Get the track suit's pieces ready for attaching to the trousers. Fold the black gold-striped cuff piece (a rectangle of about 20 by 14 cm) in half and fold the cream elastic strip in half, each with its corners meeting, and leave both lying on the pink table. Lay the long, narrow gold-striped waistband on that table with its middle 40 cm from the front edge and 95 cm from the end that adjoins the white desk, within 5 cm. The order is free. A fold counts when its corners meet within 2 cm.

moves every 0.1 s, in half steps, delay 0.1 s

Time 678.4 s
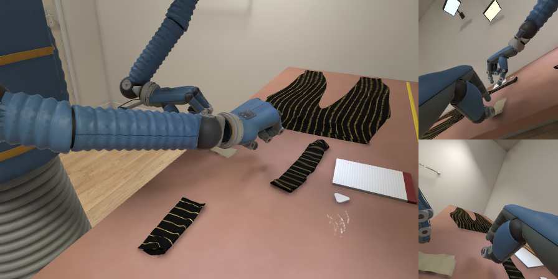C527 R540607464532579553568442545011t527548698i529601700m511570620r482564607e406543364 L496613491562576479428565524006t526448698i529402700m511430619r482435606e481502553

R496494498 L482426533e439446625
L485426533e438444607
L486436526
L492456518
hold
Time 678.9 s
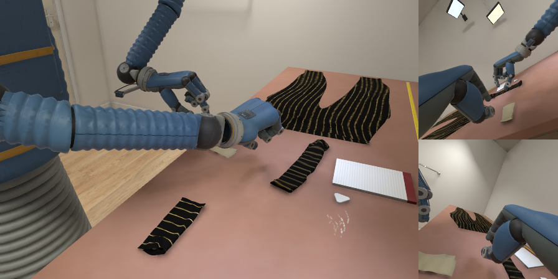C527 R539607464532579553568442545011t527548698i529601700m511570620r482564607e406543364 L493602497561576479428565525006t526448698i529402700m511430619r482435606e471492574

L497488503
L497494500499498499500
L497496500
hold
R496494496 Lt500498500i500502500
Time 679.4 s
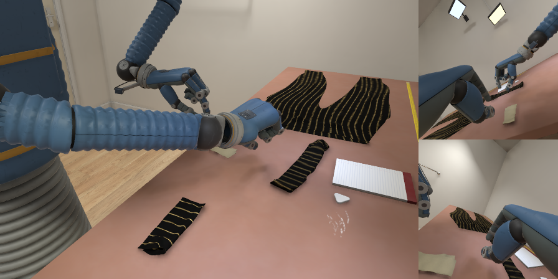C527 R540607464532579553568442545011t527548698i529601700m511570620r482564607e406544364 L493600498562576479428565524006t526448698i529402700m511430619r482435606e469490576

R494492484 L501496499501506501500t500497500i500504499m500500499r500500499
R490490466 L507496496504512502500t500498500i500502500m499500500r499500500
R482486440 L517494495507524505500t500497499i500504499m500500499r500500499
R478484414 L523494492510532507500t500501500i500499500m500500501r500500501
R473482394 L529492493510540510500
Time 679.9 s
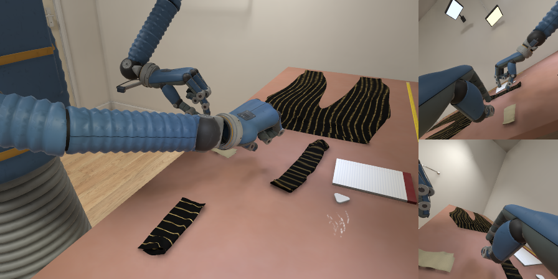C527 R538606459532579552568442545011t527548698i529601700m511570620r482564607e405543360 L494600497559577476429564530001t527445697i529406700m511430619r482435606e469486576

R470480383 L533492494512544510500
R469478379 L537492496514544512500e511380432
R469478379 L540492496515544510500
R470478383 L538492494514544512500
R472480390 L537494493514544512500
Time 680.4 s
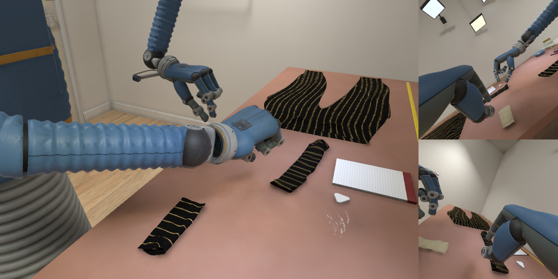C527 R534603438533579552568442545011t527548698i529601700m511570620r482564607e399541341 L500599495545582465438557554004t526446698i529404700m511430620r482435607e471464566

R477482407 L537494493515546513500
R480486428 L537494490515546510500
R486490456 L534496490517546512500
L534498487515546510500
L533500486515544510500
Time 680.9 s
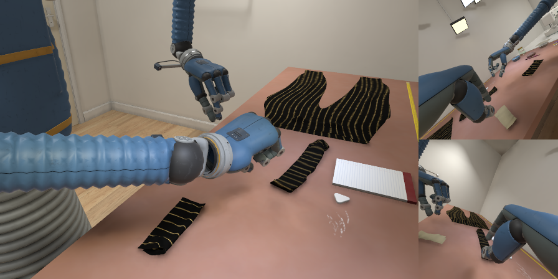C527 R530601422532579553568442545011t527548698i529601700m511570620r482564607e393539330 L506600493527588461454547575004t527446698i529404700m511430620r482435607e472451552

L532502484515544510500
L529502481515544508500
L526504478518546505500
L525508474518546502500
L524510473520546498500
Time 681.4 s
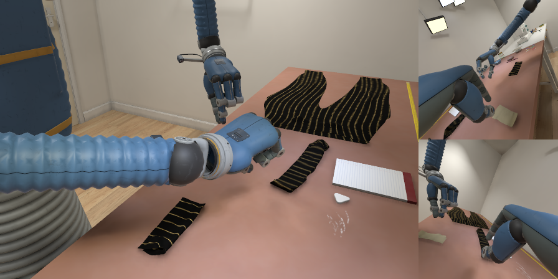C527 R530601422532579553568442545011t527548698i529601700m511570620r482564607e393539329 L511601490510593464477537590004t526446698i529404700m511430620r482435607e476448536

L521512470520546498500
L520514468520544495500
R497494500 L518514467519544496500
L517516465519544496500
L516518464519546496500
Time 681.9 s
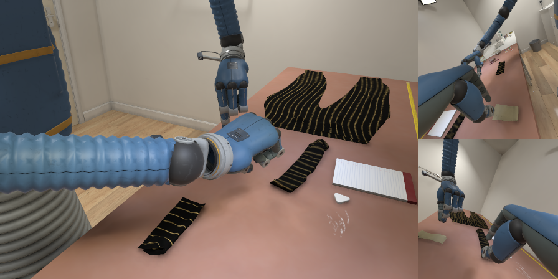C527 R530601422532579553568442545011t527548698i529601700m511570620r482564607e393539329 L515604485501597474506525597004t526446698i529404700m511430620r482435607e480451518

L514520462521546497500e512546407
L514520462521546497500e509548407
L513520464520546495500
L510518469519542496500
L508518473516538496500
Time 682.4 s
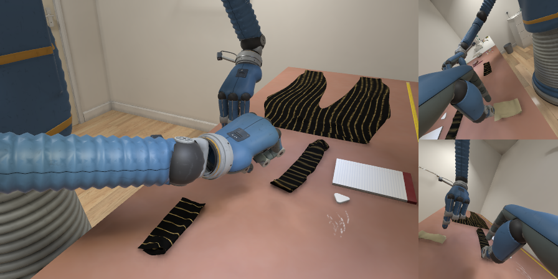C527 R530601422532579553568442545011t527548698i529601700m511570620r482564607e393539329 L518609479497599487536513593004t526446698i529404700m511430620r482435607e481457501

L505520479511526498500
L505524485507518496500
L500530492
L500534494
L497538497
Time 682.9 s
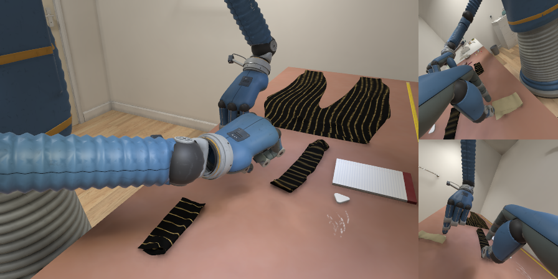C527 R530601422532579553568442545011t527548698i529601700m511570620r482564607e393539329 L520614476497600494550507586004t526446698i529404700m511430620r482435607e481463490

L499536499
L497524500
hold
hold
hold
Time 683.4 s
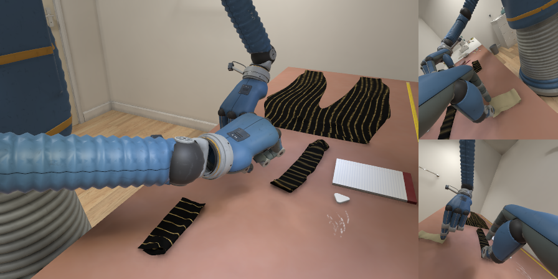C527 R530601422532579553568442545011t527548698i529601700m511570620r482564607e393539329 L520620476497600494550507586004t526446698i529404700m511430620r482435607e483469490

hold
L496500498504502499500t500505500i499494500
L494502497506506497500
L492504497507506496500
L492504497
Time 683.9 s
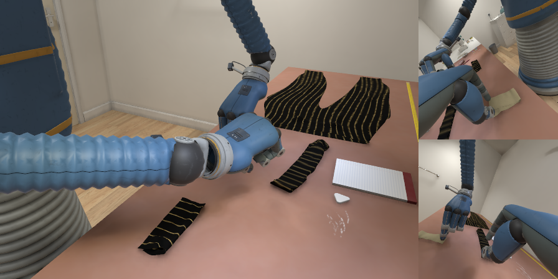C527 R530601422532579553568442545011t527548698i529601700m511570620r482564607e393539329 L520620476498600496551505586010t526451698i529399700m511430620r482435607e483469489

L492502497
L494500500
hold
hold
hold
hold
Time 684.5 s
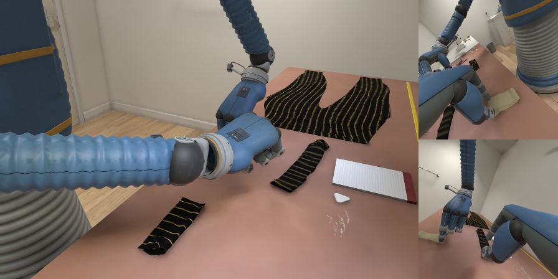C527 R530601422532579553568442545011t527548698i529601700m511570620r482564607e393539329 L519621476499600497552503585011t526451697i529399700m511430620r482435607e482468487

L497498500
L497500500
L497504500
L497504500
L496504498
L496504498
L496504498
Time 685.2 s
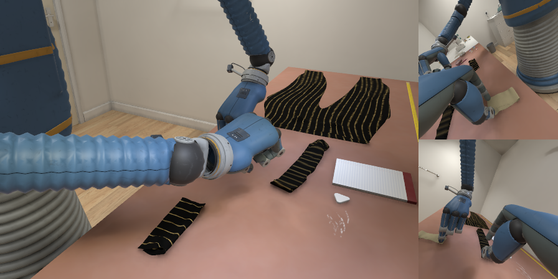C527 R530601422532579553568442545011t527548698i529601700m511570620r482564607e393539329 L519622476499600497552503585011t526451697i529399700m511430620r482435607e482469487

L496506498t500501501
L497496500
hold
hold
hold
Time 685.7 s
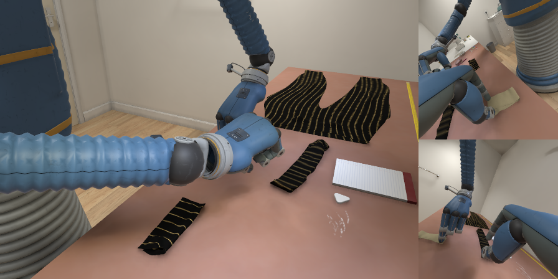C527 R530601422532579553568442545011t527548698i529601700m511570620r482564607e393539329 L519622476499600498552502585011t527451698i529399700m511430620r482435607e482469487

hold
hold
L494502497504500499500
L493504495509500495500t500502500
hold
L493504495507500496500
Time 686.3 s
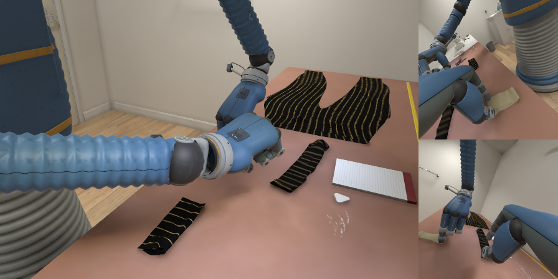C527 R530601422532579553568442545011t527548698i529601700m511570620r482564607e393539329 L519622476500600500552500585012t526452698i529399700m511430620r482435607e482469486

Lt500501500i500499501
Lt500499500i500498501
Lt500495499i500501500m500500498r500500498
Lt501491498i501504499m500501495r500500495
Lt500494499i500503500m500501495
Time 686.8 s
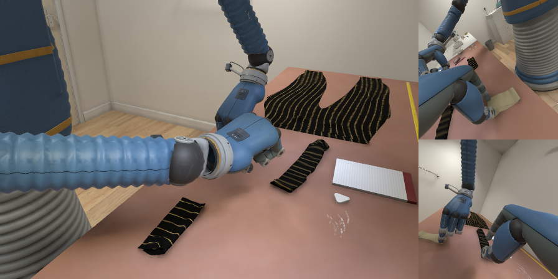C527 R530601422532579553568442545011t527548698i529601700m511570620r482564607e393539329 L519622475501600501552498585009t527450698i529401699m511430619r482435606e481468484

Lt500498500i500501500m500501495r500500495
Lt500501500i502503500m500500496r500500496
hold
Lt500501500
hold
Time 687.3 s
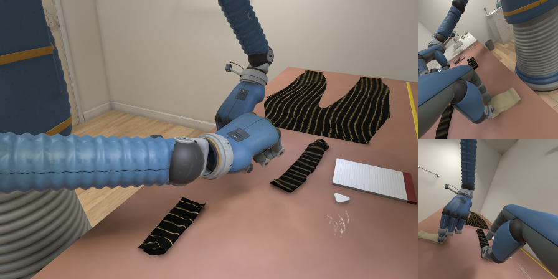C527 R530601422532579553568442545011t527548698i529601700m511570620r482564607e393539329 L519623475501600501552498585003t527447697i531405699m511430612r482435599e481468484

hold
Li501502500
hold
L497502503
Li501501500
Li501502500
hold
L497502503
Li501501500
Li501502500
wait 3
Lt499509501
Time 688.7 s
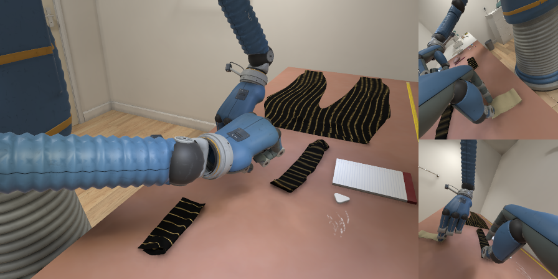C527 R530601422532579553568442545011t527548698i529601700m511570620r482564607e393539329 L519623475501600502552498585001t527447697i534410699m511430612r482435599e481468484

hold
hold
hold
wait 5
L498502504496500501500
L500502506493500504500
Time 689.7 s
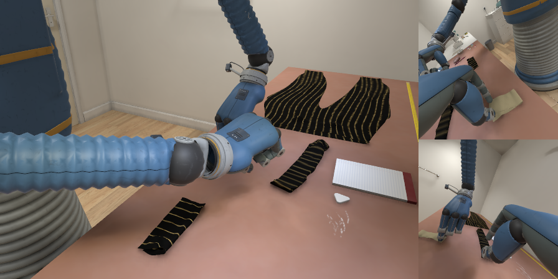C527 R530601422532579553568442545011t527548698i529601700m511570620r482564607e393539329 L519623475501600502552498585009t526455698i534410699m511430612r482435599e481468483

hold
L498504504494500503500t500502500
Lt500504501
R496496498
Lt501504501
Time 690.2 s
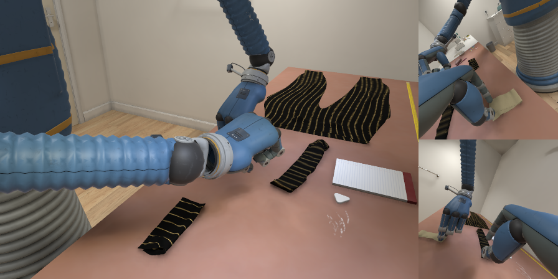C527 R530601422532579553568442545011t527548698i529601700m511570620r482564607e393539329 L519623476499600499552502585008t526454697i534410699m511430612r482435599e482469486

Lt501504501
hold
Lt501505501
L496504501
L496502501
L496498501t501505501
L496496501
L496492501t502505501
L496488501500500500500
L497486500504500499500
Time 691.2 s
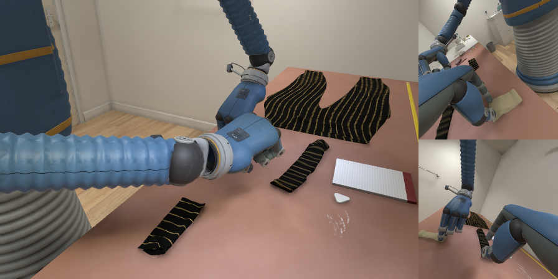C527 R530601422532579553568442545011t527548698i529601700m511570620r482564607e393539329 L519622476499600499552502585011t527457698i534410699m511430612r482435599e482469486

Lt498499500
L497490497t498497499
hold
hold
Lt499499500i501498501
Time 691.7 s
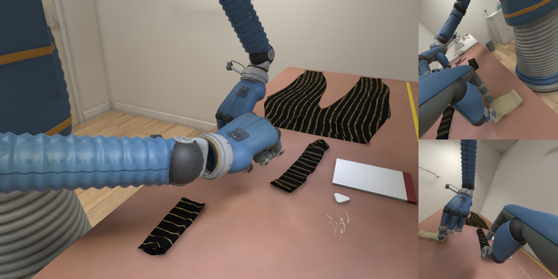C527 R530601422532579553568442545011t527548698i529601700m511570620r482564607e393539329 L519621476500600500552500585011t526457698i534410699m511430612r482435599e481467485

Li501497500
Li501497500
Li501497500
Li501497500
Li501497500
Li501497500
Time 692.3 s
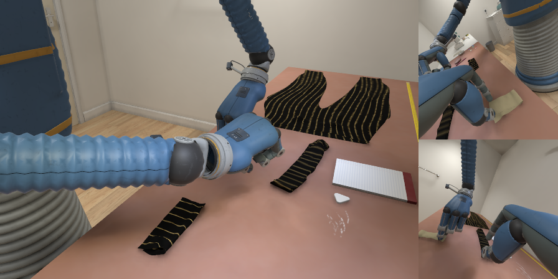C527 R530601422532579553568442545011t527548698i529601700m511570620r482564607e393539329 L519621476500600500552500585012t526456698i535406699m511430612r482435599e481467485

Li501497500
Li501497500
Li501497500
Li500496500
Li500496500
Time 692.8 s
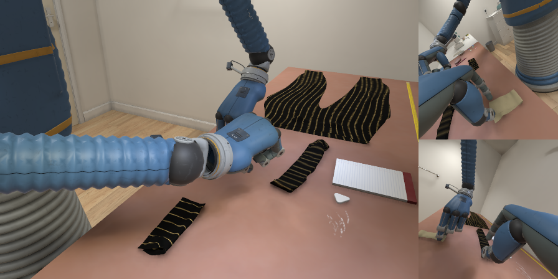C527 R530601422532579553568442545011t527548698i529601700m511570620r482564607e393539329 L519621476500600500552500585014t526456698i537401699m511430612r482435599e481467485

Li500495501
Li500496501
hold
L500496503500494500500
L503496506500488500500
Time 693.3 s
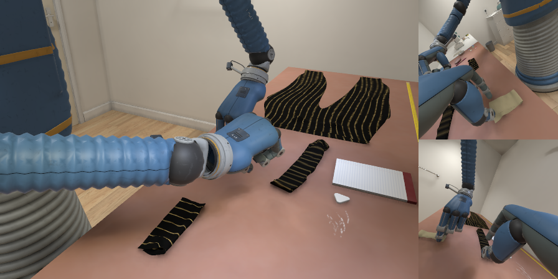C527 R530601422532579553568442545011t527548698i529601700m511570620r482564607e393539329 L519621476500600500552500585018t525456698i537395700m511430612r482435599e481467485

L507494510500480500500
L509494513499474499500
L508496512499476499500
L507498510499480499500
L503502506
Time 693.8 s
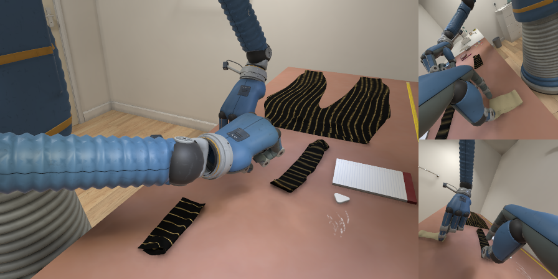C527 R530601422532579553568442545011t527548698i529601700m511570620r482564607e393539329 L521621478500600500541500591018t525456698i537395700m511430612r482435599e481466487

R496496498 L500506503
L499508501
L497510500501498499500
hold
hold
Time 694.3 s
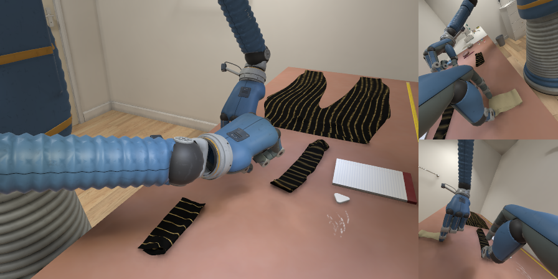C527 R530601422532579553568442545011t527548698i529601700m511570620r482564607e393539329 L521623478500600500537500593018t525456698i537395700m511430612r482435599e482467489

Li500499500
Lt501501500
Li501498500
L497502500i501497500
Lt501501501i501503500
Lt501500501
hold
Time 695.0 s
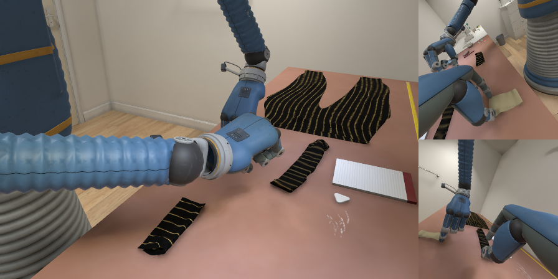C527 R530601422532579553568442545011t527548698i529601700m511570620r482564607e393539329 L521623478500600500536500593018t526456698i538395700m511430612r482435599e482467489

hold
Lt501501500i500501500
Lt501502500
Lt501503500i500502500
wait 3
Lt501499500
hold
Lt501498500
hold
hold
Li499505500
hold
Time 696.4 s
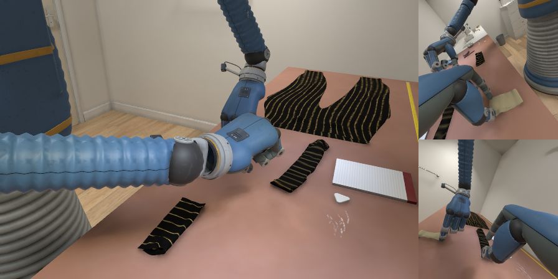C527 R530601422532579553568442545011t527548698i529601700m511570620r482564607e393539329 L522623478500600500537500593016t526456698i538398700m511430612r482435599e482467489

Lt501500501
hold
Lt500502500
Lt500505500i499502500
Lt499507500i499503500
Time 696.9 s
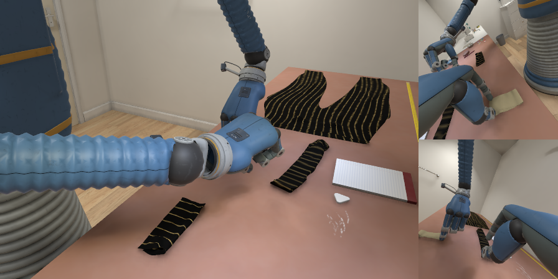C527 R530601422532579553568442545011t527548698i529601700m511570620r482564607e393539329 L521622478500600500536500593011t527454698i537403700m511430612r482435599e482467489

Lt499508500
hold
Lt501500500
Lt501496500
Lt501493500
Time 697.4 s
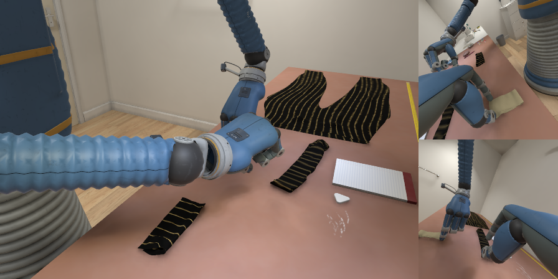C527 R530601422532579553568442545011t527548698i529601700m511570620r482564607e393539329 L521623478500600500536500593018t526461698i536405700m511430612r482435599e482467489

Lt502489500
Lt502488500
hold
Lt500496500
Lt499505500i500502500
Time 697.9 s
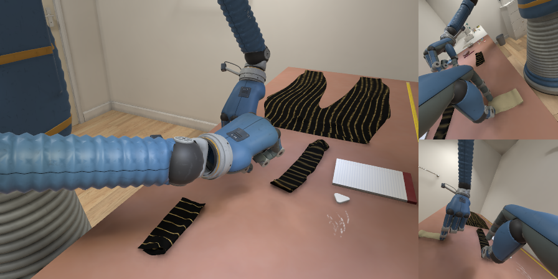C527 R530601422532579553568442545011t527548698i529601700m511570620r482564607e393539329 L522622478500600500536500593006t528449698i536405700m511430612r482435599e482467489

hold
L496500501
L497498503t498509500
L497496503t498512500
L496494501t498511500
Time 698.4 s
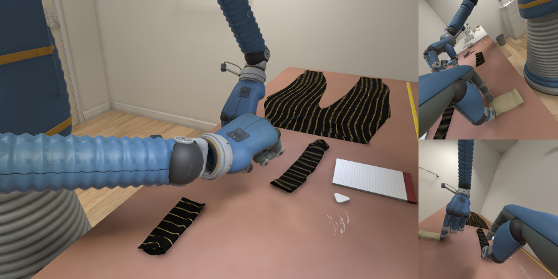C527 R530601422532579553568442545011t527548698i529601700m511570620r482564607e393539329 L521622478500600500536500593013t527457698i536406700m511430612r482435599e482467489

L496490501t500499500
L497488500t501494500i500502500
L499486499t501493500
hold
hold
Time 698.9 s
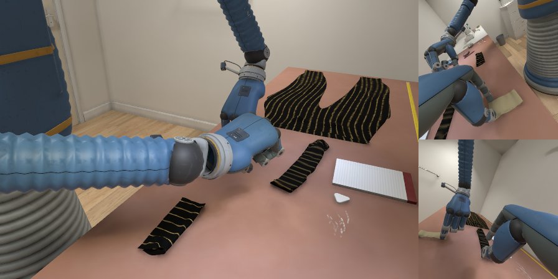C527 R530601422532579553568442545011t527548698i529601700m511570620r482564607e393539329 L521621478500600500536500593013t527458698i536408700m511430612r482435599e482466489

Lt500499500
R494496500
R487496498499504501500 L497490500
R477496496496510504500 L496482498
R463496493491520508500 L496476498
R449494490490528512500 L494472497
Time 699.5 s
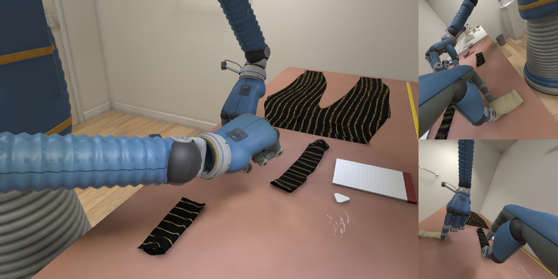C527 R529601422532579552569443545011t527548698i529601700m511570620r482564607e392538327 L522621478500600500537500593012t527457698i536408700m511430612r482435599e481465488

R437496488487534515500 L496472496494500503500
R430498483485538516500 L496472493488502505500
R427502480482538519500e547316500 L498466489477502510500
R426506476481540521500e550318525 L496460481468504513500
R427508472479540522500 L492460474460504515500
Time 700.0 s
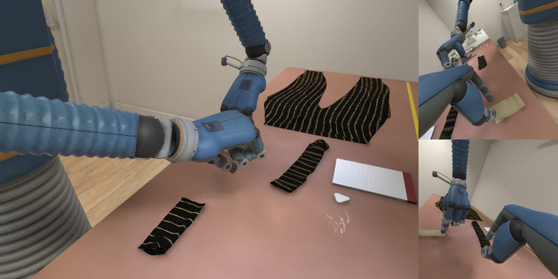C527 R519601420536585539582451531011t527548698i529601700m511570620r482564607e394513317 L521616477498600496537505593012t527457698i536408700m511430612r482435599e481463491

R427508472478540523500 L488464470457504518500
R427508472479540525500 L486474470454502518500
R429508476479540525500 L484482468454500518500
R431512479478540526500 L484492468454500518500
R436516481478540526500 L483498467454498518500
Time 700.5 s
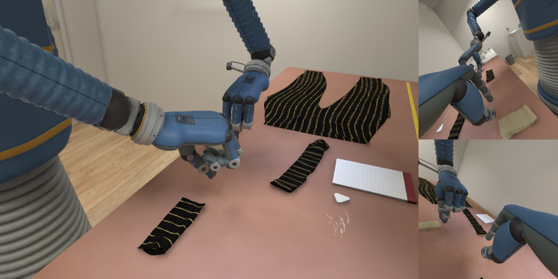C527 R506602414534592521593464510011t527548698i529601700m511570620r482564607e401487324 L519610470487595470537532587011t527457698i536408700m511430612r482435599e485471503

R438522484482538528500 L481502465454498518500
R443528485485538531500 L480506464454498518500
R448536488489536532500 L480506464454498518500
R452544490493536534500e531482575 L479506465458498517500
R458548493496534534500 L483504472464498514500
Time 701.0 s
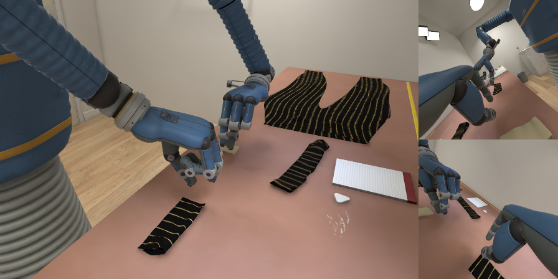C527 R494607409522598505597479488011t527548698i529601700m511570620r482564607e407474338 L516610462476580445532560573011t527456698i536408700m511430612r482435599e488490513

R462548494497534532500 L485502478471498510500
R469540496498528527500 L489500485
R476530501499522520500
R484518501
R490508504500506506500
